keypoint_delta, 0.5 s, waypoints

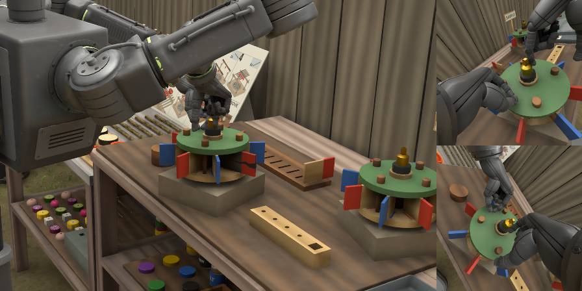R -11 510 1455, -7 99 -10, 58 12 80, 41, tips 12 2 105, 13 74 106, 6 36 62, -8 34 55, -18 33 50. L -24 551 1553, 2 91 -42, -100 1 -1, 0, tips 17 -33 103, 14 -45 103, 6 -37 60, -8 -34 54, -18 -33 48. Base. Camera 705, 1 36 93, 100 -3 0

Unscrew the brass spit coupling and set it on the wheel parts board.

R506507534508508525528494521t500500500i500502499m500500500r500500499l500500500 L500510499492499501504499501t496507502i498492503m500500500r500500500l500500500 B500500500
